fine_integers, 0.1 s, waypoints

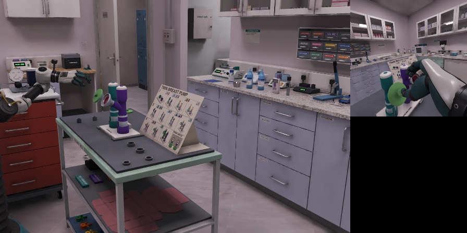R 434 -492 302, 72 -41 -56, -12 -87 48, 40, tips 14 19 124, 24 74 125, 7 74 125, -10 40 66, -21 39 60. Base. Camera -967 -1839 613, 84 48 -26, 49 -87 0
43424,-49196,30182,23950,1229,10807,4014,1442,1910,12433,2364,7431,12488,674,7416,12510,-957,4034,6596,-2139,3911,5970,0,0,0

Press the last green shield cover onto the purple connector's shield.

42846,-48755,31246,23948,1395,10731,4013,1451,1894,12434,2361,7439,12486,678,7423,12506,-960,4048,6600,-2065,3941,5818,16,9,-3
